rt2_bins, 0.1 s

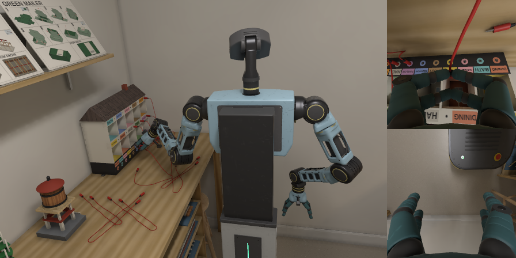R 265 -199 658, 0 0 -100, 0 100 0, 112, tips 19 -66 131, 19 66 131, -19 66 131, -19 -66 131. L 369 691 939, 8 71 -70, -99 12 0, 2, tips 19 8 109, 19 -10 109, -19 -5 107, -19 5 107. Base. Camera -1133 -125 1681, 89 28 -36, 27 -96 -8

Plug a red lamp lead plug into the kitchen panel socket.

0 128 128 128 128 128 128 0 128 128 128 128 128 128 128 128 128 128 128 128 130 131 127 128 128 132 255 128 128 128 128 128 128 128 128 128 128 128 128 128 128 128
